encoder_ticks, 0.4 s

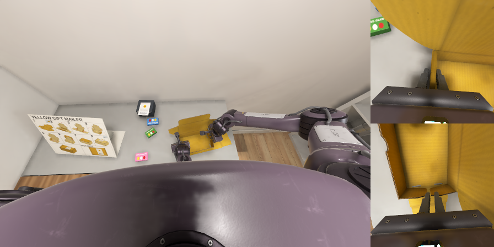R joints 54 44 -101 89 -43 -29 24, 410 -204 68, 15 2 -99, 97 19 15, 10. L joints -10 -7 -40 71 43 -34 12, 394 15 25, 53 9 -84, 17 -99 0, 19. Torso joints 910. Base. Camera 113 -5 842, 47 -3 -88, -7 -100 0
2658,2554,896,3064,1563,1717,2318,10,1935,1970,1589,2854,2535,1667,2182,19,910,0,0,2048

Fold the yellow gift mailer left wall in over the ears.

2651,2540,892,3037,1568,1730,2310,13,1947,1962,1596,2815,2521,1686,2199,10,909,0,0,2048
